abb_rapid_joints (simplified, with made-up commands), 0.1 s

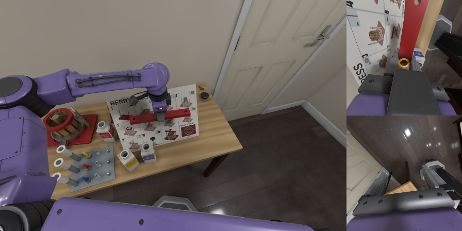R joints 146 68 29 54 -32 -117 -71, 451 -670 353, 0 1 -100, -100 6 0, 94. L joints 100 37 81 106 -52 -102 26, 466 96 239, 0 0 -100, -96 -27 0, 32. Torso joints 801. Base. Head 6 54. Camera 124 7 727, 58 6 -81, 10 -100 0
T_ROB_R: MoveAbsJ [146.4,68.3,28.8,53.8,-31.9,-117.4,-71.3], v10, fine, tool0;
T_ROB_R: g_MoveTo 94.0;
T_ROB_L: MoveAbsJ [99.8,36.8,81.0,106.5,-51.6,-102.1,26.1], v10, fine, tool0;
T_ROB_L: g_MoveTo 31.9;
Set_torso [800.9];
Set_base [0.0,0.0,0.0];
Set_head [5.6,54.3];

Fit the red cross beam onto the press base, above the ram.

T_ROB_R: MoveAbsJ [146.7,68.4,28.7,54.0,-32.0,-117.5,-71.2], v20, fine, tool0;
T_ROB_L: MoveAbsJ [102.9,50.8,81.6,111.1,-47.6,-107.3,18.9], v600, fine, tool0;
T_ROB_L: g_MoveTo 0.4;
